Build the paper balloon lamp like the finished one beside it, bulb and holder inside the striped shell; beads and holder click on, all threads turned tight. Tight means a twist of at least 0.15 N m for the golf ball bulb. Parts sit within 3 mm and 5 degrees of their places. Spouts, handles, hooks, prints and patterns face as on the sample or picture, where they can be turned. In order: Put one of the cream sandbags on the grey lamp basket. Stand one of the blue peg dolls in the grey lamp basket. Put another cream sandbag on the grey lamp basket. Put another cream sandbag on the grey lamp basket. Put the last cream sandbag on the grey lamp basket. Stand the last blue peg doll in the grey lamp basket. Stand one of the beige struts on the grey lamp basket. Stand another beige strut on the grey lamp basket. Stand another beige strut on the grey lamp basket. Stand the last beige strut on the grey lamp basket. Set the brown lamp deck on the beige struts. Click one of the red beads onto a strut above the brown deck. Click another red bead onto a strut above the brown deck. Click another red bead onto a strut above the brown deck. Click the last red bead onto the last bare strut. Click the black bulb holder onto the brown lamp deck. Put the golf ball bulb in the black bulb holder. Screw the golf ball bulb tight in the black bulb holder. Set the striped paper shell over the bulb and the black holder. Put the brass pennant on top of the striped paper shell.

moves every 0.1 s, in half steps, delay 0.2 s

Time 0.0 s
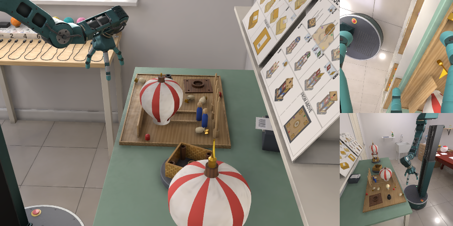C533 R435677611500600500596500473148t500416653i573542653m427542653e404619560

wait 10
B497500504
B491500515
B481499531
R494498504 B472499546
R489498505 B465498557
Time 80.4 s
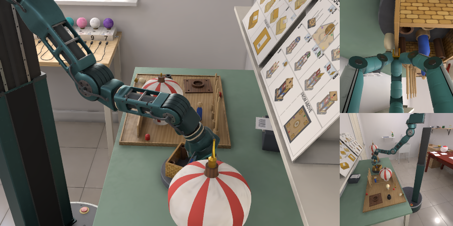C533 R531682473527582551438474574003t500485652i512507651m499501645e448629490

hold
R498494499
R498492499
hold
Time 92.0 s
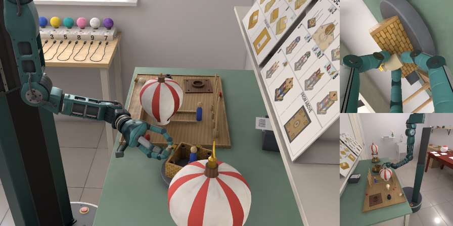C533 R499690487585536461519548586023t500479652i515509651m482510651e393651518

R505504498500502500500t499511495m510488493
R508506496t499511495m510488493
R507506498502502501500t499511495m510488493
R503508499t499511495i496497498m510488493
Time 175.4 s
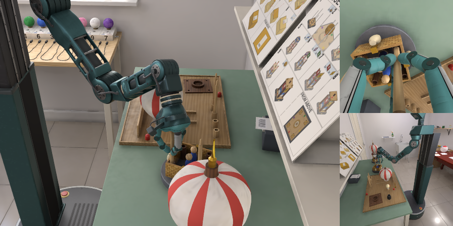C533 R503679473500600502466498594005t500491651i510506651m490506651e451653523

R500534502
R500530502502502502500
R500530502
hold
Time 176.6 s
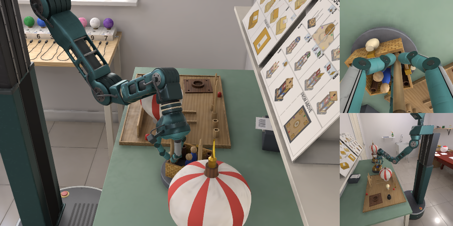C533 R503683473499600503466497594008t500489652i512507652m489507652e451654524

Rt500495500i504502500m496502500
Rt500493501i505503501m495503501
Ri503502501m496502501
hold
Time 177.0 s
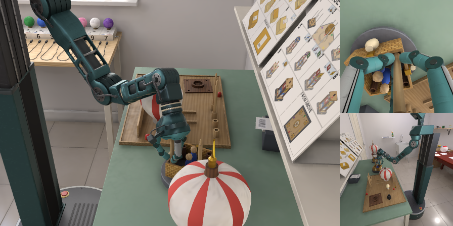C533 R504683473499600503466497594014t500486651i514508651m486508651e451654524

Ri500500501
hold
hold
R500484500
R500462500
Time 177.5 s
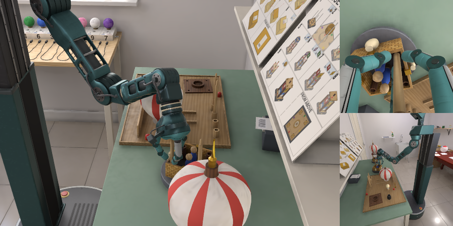C533 R504683473499600503466497594021t500481652i516509653m484509652e451654524

R502434498
R502412498
R500396498
R504394502t500498500i502501500m498501500
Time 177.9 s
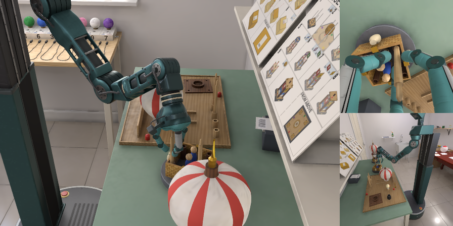C533 R504670473499600503466497594021t500481652i516509653m484509652e454649521

R522414526
R543440556
R559468581
R565488589
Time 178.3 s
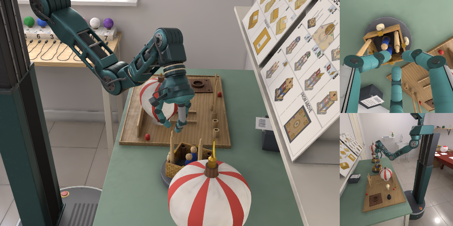C533 R508651478499600503466497594025t500479652i518510653m482510652e463639520

R565498591498498500500
R565502589
R565504589
R565502589
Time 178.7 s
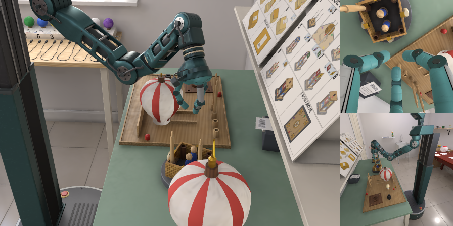C533 R522650498499600502465498594025t500479652i518510653m482511652e471636532

R565502591
R563502591498500498500
R557502595
R549502598
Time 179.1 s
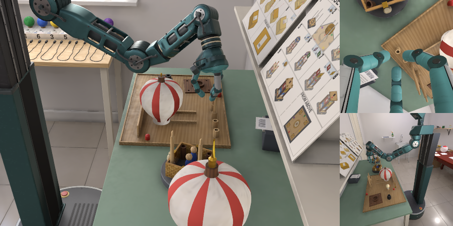C533 R537651517499600501466499594025t500479652i518510653m482511652e478631544

R537502602
R527502604
R517504606
R509508604500498500500
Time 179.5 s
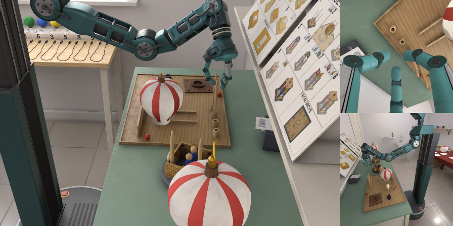C533 R545651539500600501466499594025t500479652i518510653m482511652e482626558

R503518588
R501528566500500500500
R502534538
R502530514
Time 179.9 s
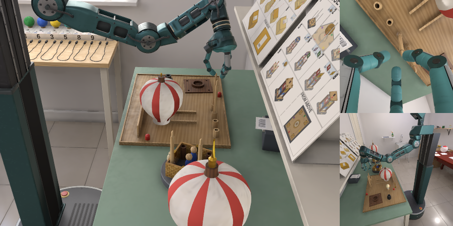C533 R547655559500600500465500594025t500479652i518510653m482511652e481626569

R502518502
R500506500
hold
hold
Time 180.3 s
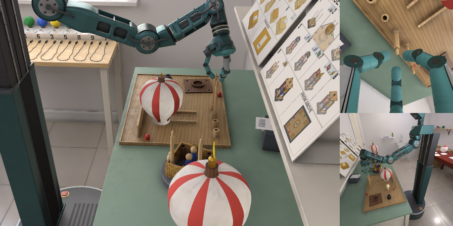C533 R547659561500600500465500594025t500479652i518510653m482511652e481627570

R496512498i499500500
R492526494498500498500
R494546496
R498564498
R500574500
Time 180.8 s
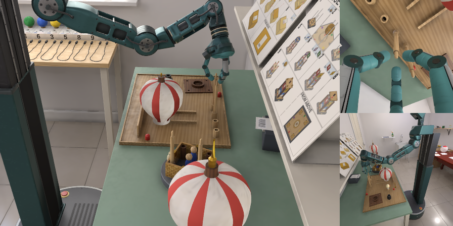C533 R546663560501600500465501594025t500479652i518510653m482511652e478632569

R500576500
R500566500
R500554500
R500538500
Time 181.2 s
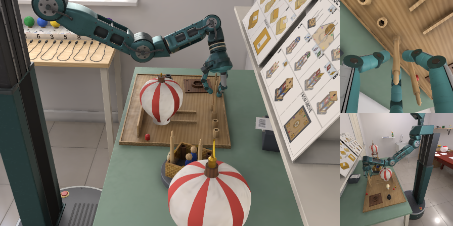C533 R546677560500600499465501594025t500479652i517510653m482511652e476636569

R500526500i501500500
R500512500
hold
hold
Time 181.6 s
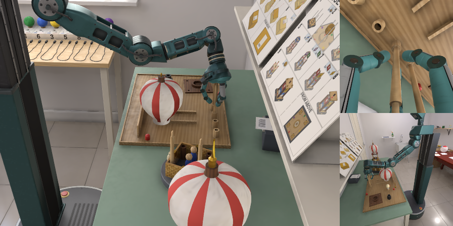C533 R546686560500600500465501594025t500479652i518510653m482511652e474639569

Rt500504500i495497500m503498500
hold
Rt500505500m503498500
Rt500505500i495497499m504498500
Rt500504500i495497500
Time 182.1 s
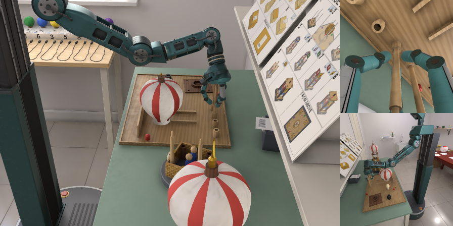C533 R546686560501600500465501594020t500482652i515509653m483510652e474639569

Rt500504500m504498500
Rt500505500i496498500m504498500
Rt500503500i499500500m502499500
Rt500507496i489494494m509495495
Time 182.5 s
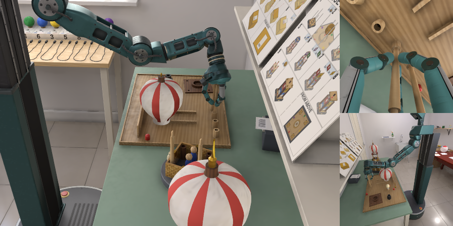C533 R546686560501600500465501594010t500487652i510506653m487508652e474639569

Rt500514491i480488486m519489487
Rt500520487i473485479m526485481
Rt500519488
Rt500518489m524486482
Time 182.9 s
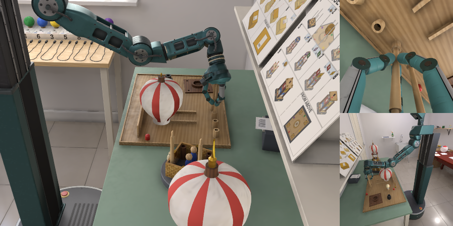C533 R546686560501600500465501594006t500489652i509505652m488507652e474639569

Ri475486481
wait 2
R500482500
R500460498
R498436490
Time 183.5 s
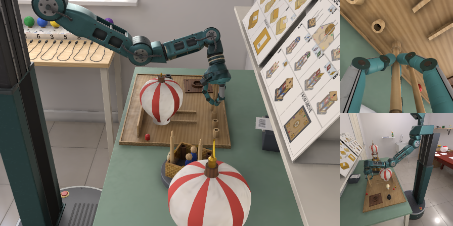C533 R546686560500600500465501594005t500490651i508505652m489506651e475638569

R496422474
R491428444502504500500
R485444416502506500500
R483460400500508500500
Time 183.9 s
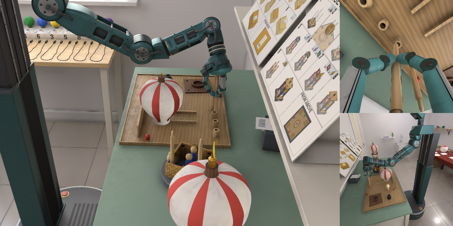C533 R545672556501600500465501594005t500490651i508505652m489506651e477636566

R483468396500510500500
R483474394502510500500
R483476394502510500500
R483482394500510500500
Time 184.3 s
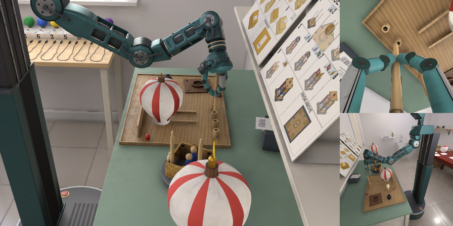C533 R542663534501600501472500596005t500490651i508505652m489506651e477635553

R481488394500510500500
R481494394500510500500
R483496392500508498500
R481500394500508498500
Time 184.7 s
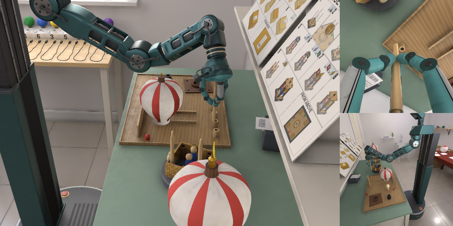C533 R538660514501600502478499598005t500490651i508505652m489506651e476633543

R483504400500508500500
R487520422500506500500
R491538448
R496542474
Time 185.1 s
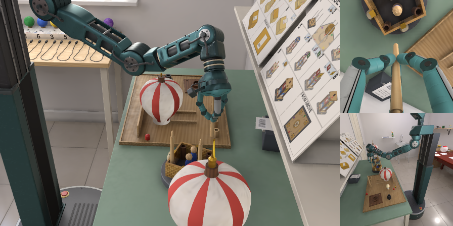C533 R534661489502600502485498599005t500490651i508505652m489506651e474628528

R498534492
R500518500
hold
hold
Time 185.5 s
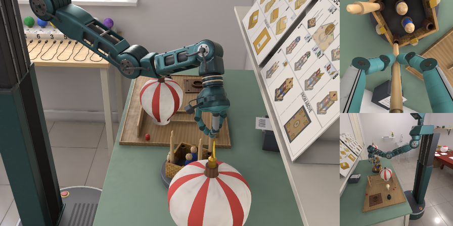C533 R533669484502600502485498599005t500490651i508505652m489506651e472631527

hold
R500502502500502500500
R498506502
R498510502
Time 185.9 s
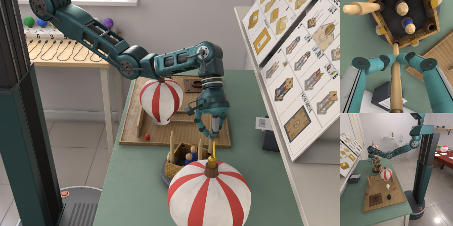C533 R533669483502600502485498599005t500490651i508505652m489506651e472631527

R500510500
R500508500
R500512500
R502500500
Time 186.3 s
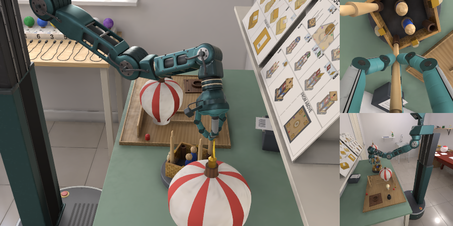C533 R533670484502600502486499599005t500490651i508505652m489506651e472631527

R500500500
hold
Ri475487481m524487483
Ri475487481m524487483
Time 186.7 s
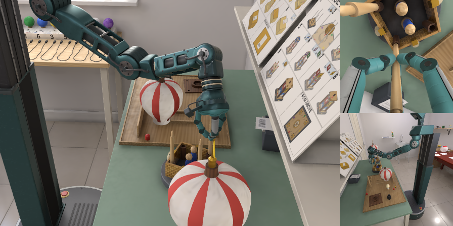C533 R533670484502600502486498599005t500490651i508505652m489506651e472631527

Ri475487481m525487483
Ri474487481m525487483
R500496502i474487481m525487483
R500490502i474487481m525487483
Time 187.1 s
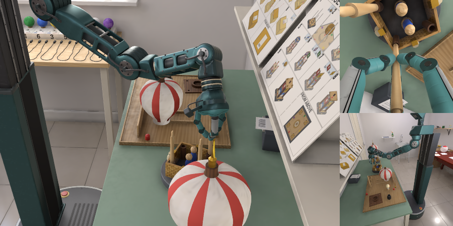C533 R533670484502600502486498599005t500490651i508505652m489506651e472631527

Ri475487481m525487483
Ri475487480m525487482
R500498500i474487480m525487482
Ri474487481m525487483
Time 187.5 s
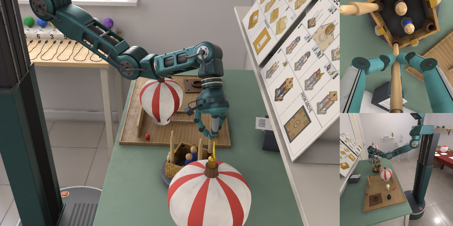C533 R533669484502600502486498599005t500490651i508505652m489506651e472631527

Ri475487481m525487482
R500504500i475487481m525487482
R500508500i475487481m525487482
R498510500i475487481m525487483
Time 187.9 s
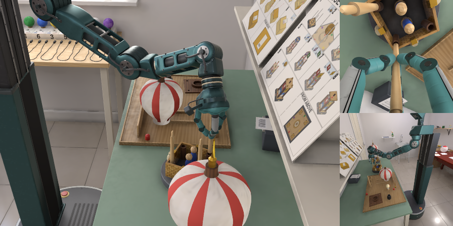C533 R533669484502600502486498599005t500490651i508505652m489506651e472631527

R500508500i475487481m525487482
R500508498i474487481m525487482
R500510500i475487481m525488482
R500500500i475487481m525488482
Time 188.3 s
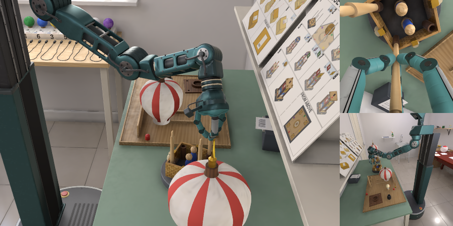C533 R533670484502600502486498599005t500490651i508505652m489506651e472631527

Ri474487481m525488483
Ri474487481m525488483
Ri474487481m525488482
Ri474487481m525488482
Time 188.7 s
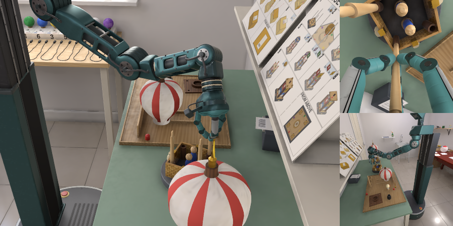C533 R533671484502600502486498599005t500490651i508505652m489506651e472631527

Ri474487481m525488482
R500500500i474487481m525488482
R500512500i474487481m525488482
R500526502i474487481m525488482
R498540502i474487481m525488483
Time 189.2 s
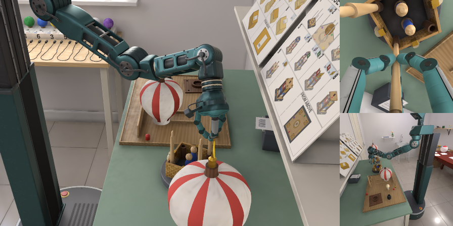C533 R533671483502600502486498599005t500490651i508505652m489506651e472632527

R500552502i474487481m525488483
R500560500i474487481m525488483
R500560500t500517490i474487481m525488483
R500550502i474487481m525488483
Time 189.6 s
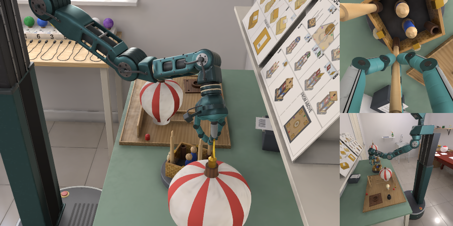C533 R533677484503600502486499599005t500490651i508505652m489506651e471634528

R498540502i474487481m525488483
R498528502i474487481m525488483
Ri474488481m525488483
Ri475488482m525488483
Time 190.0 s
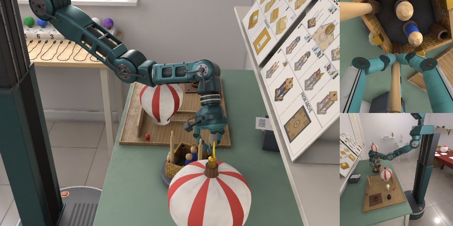C533 R533683484503600501486499599005t500490651i508505652m489506651e470635528

Ri475488482m525488483
R500522500i475488482m525488483
R500510500i475488482m525488483
R500500500t500513493i480490487m520491488
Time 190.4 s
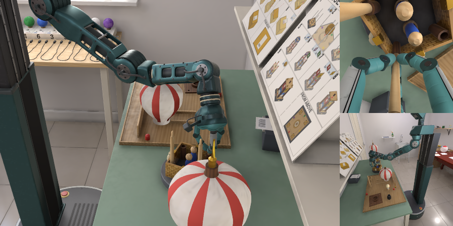C533 R533683484503600501486499599005t500490651i508505652m489506651e470635528

R500498500t500505498i493497497m507497497
Rt500499500i501500500m499500500
hold
Rt500498499i501501499m499501499
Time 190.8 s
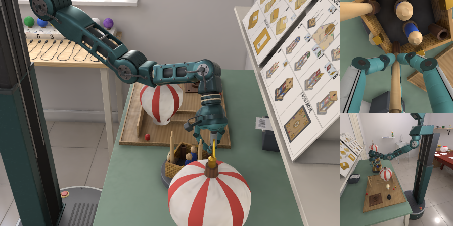C533 R533682484502600502486498599008t500488652i509505652m488507652e470635528

Rt500498499i501501499m499501499
R500500500t500496500i505503500m496502500
Rt500495500i506504500m496502500
Rt500496501m497502501
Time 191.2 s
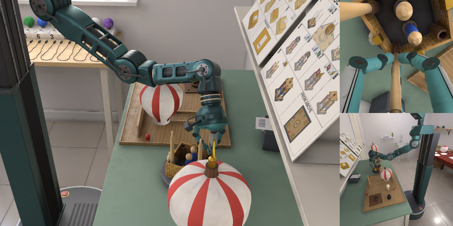C533 R533683484502600502486498599013t500485651i511507652m486508651e470635528

Rm499500501
Rt500499501i501501501
hold
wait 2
R498480500
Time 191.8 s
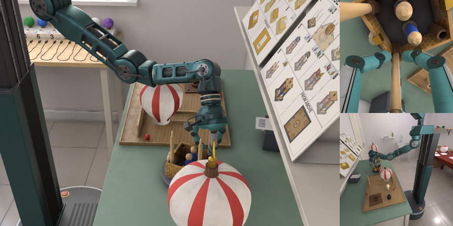C533 R533682484502600502486498599022t500481652i517510653m483510653e470635528

R498458500
R500430498
R500408498
R500392498
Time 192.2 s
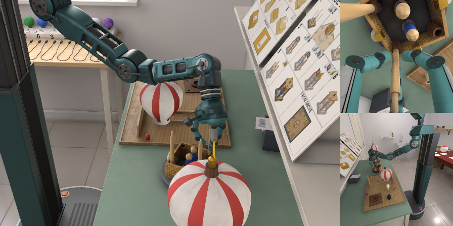C533 R532676484502600502486498599022t500481652i517510653m483510653e471634528

R498394506t500498500i502501500m498501500
R506414540500498502500
R513444580500496502500t500498500
R519474604500494502500
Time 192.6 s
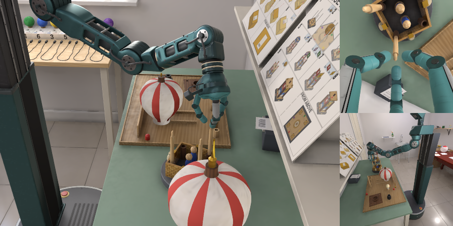C533 R533652486502600502486498599024t500480652i518510653m482510653e476625527

R519492610500494502500
R519502612500492502500
R519504610500492500500
R519502610500492500500
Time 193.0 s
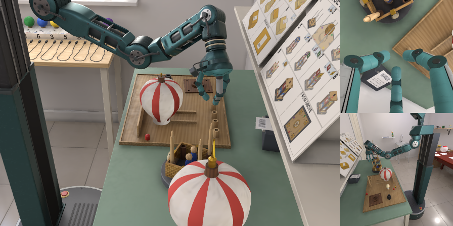C533 R536649507501600501482499598026t500479652i518511653m482511653e478626537

R519502610500490502500
R521502612500490502500
R519504612500490500500
R519504612500492500500
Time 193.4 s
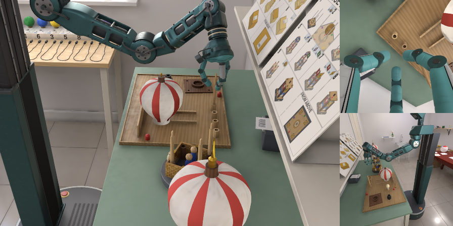C533 R541650534501600501474499597026t500479652i518511653m481511653e481628555

R519504610500492502500
R519504608500492500500
R519508604500492500500
R515518590
